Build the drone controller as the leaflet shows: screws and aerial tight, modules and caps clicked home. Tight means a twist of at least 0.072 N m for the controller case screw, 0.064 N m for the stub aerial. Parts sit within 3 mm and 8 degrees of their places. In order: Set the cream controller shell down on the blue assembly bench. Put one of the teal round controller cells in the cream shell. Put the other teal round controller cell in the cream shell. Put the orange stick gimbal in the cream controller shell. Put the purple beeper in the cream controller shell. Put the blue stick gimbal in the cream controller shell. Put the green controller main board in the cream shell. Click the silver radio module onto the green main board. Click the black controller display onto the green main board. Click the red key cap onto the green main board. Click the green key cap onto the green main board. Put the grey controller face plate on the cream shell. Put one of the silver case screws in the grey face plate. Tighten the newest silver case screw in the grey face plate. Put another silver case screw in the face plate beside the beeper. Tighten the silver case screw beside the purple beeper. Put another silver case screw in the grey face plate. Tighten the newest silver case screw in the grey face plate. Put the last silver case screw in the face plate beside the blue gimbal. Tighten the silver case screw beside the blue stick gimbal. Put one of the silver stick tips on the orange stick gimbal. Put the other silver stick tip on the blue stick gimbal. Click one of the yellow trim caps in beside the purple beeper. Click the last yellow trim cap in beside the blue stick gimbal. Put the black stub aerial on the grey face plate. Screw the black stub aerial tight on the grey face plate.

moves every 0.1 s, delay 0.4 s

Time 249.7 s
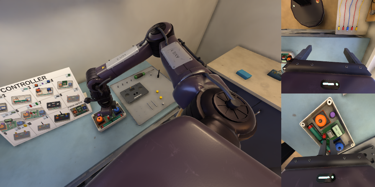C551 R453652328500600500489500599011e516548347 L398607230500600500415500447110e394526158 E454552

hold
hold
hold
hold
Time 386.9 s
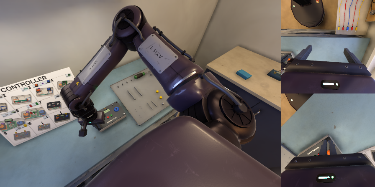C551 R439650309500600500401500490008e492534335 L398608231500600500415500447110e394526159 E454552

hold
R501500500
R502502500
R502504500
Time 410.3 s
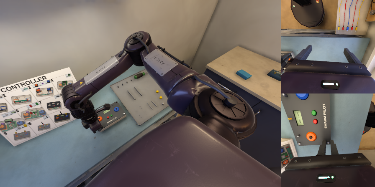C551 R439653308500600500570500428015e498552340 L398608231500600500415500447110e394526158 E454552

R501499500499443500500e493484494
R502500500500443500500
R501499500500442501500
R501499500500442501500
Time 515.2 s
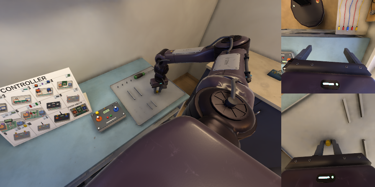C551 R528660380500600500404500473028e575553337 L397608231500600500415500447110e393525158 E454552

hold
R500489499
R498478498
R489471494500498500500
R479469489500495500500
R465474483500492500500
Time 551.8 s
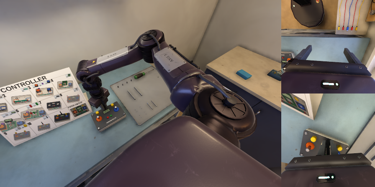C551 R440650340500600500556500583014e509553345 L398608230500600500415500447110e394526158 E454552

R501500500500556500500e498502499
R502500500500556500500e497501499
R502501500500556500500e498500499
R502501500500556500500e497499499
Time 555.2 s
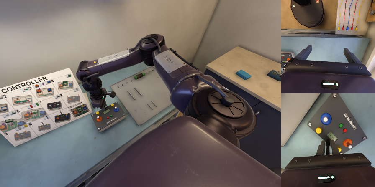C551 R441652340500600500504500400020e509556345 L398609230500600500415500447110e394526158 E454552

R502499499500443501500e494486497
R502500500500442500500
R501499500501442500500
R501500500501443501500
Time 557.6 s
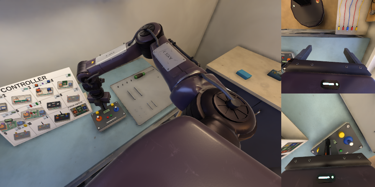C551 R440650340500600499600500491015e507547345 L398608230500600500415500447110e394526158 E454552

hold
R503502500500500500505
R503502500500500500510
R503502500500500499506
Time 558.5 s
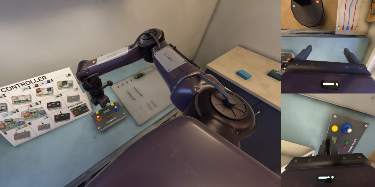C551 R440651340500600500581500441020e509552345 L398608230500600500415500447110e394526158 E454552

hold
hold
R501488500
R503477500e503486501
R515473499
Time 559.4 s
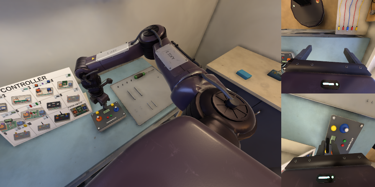C551 R442645340500600500581500442020e510549345 L398608230500600500415500447110e394526158 E454552

R564500499
R557500499
R548500498
R534500498
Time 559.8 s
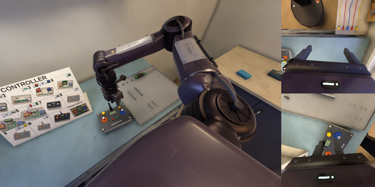C551 R464639340500600500581501441044e529543349 L398607230500600500415500447110e394526158 E454552

R521500499
R510500499
R503500500500500500500
hold
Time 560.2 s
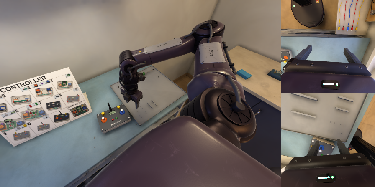C551 R487639339500600500581500441060e554546346 L397607231500600500415500447110e393526158 E454552

R500499499
hold
hold
hold
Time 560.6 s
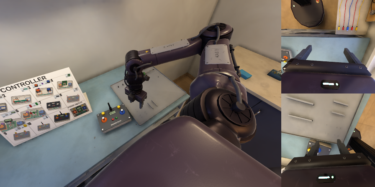C551 R491640340500600500581500442060e560547344 L397607231500600500415500447110e393526158 E454552

hold
hold
hold
hold
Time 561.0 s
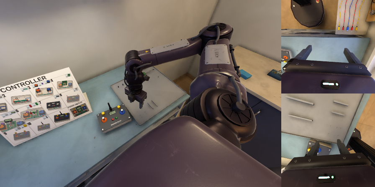C551 R490640339500600500581500442060e560547344 L398607231500600500415500447110e393526158 E454552

hold
hold
hold
hold
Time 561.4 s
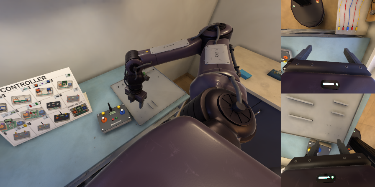C551 R490640339500600500581500442060e560547344 L398607231500600500415500447110e393526158 E454552

done
